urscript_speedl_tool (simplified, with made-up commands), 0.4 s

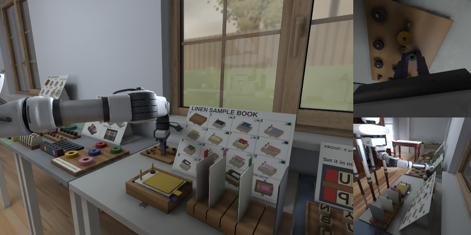R -69 367 888, -1 100 1, -17 1 -98, 19. Base. Camera 392, 0 21 98, 100 1 0

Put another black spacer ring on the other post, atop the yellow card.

speedl(in_tool([0.003, 0.145, -0.100, 0.01, 0.01, 0.21]), a=5)
rq_move(222)
set_base([0.000, 0.000, 0.000])
